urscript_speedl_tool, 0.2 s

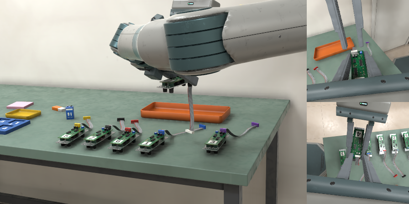R 80 204 1248, -21 94 -27, -78 0 62, 30. L 78 252 1235, 54 50 68, 78 0 -62, 39. Camera 446, -1 24 97, 100 4 0

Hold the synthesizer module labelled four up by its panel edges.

speedl(in_tool([0.000, 0.000, 0.000, 0.00, 0.00, 0.00]), a=5) # right
rq_move(195) # right
speedl(in_tool([0.000, 0.000, 0.000, 0.00, 0.00, 0.00]), a=5) # left
rq_move(196) # left
